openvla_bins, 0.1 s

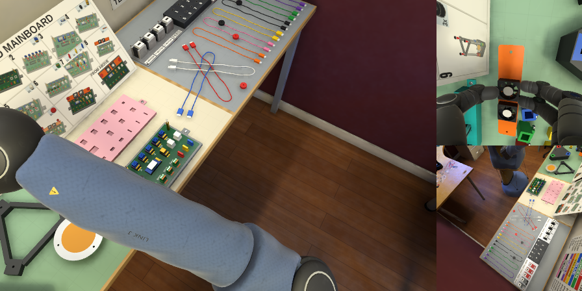R -728 361 718, -4 52 85, 86 46 -23, 34, tips 0 -30 158, 15 28 160, -15 26 160. Base. Camera 1618, 3 -52 -85

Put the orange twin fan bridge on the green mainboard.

139 127 119 128 125 123 32 128 128 128 128 128 128 128 128 128 128 128 128
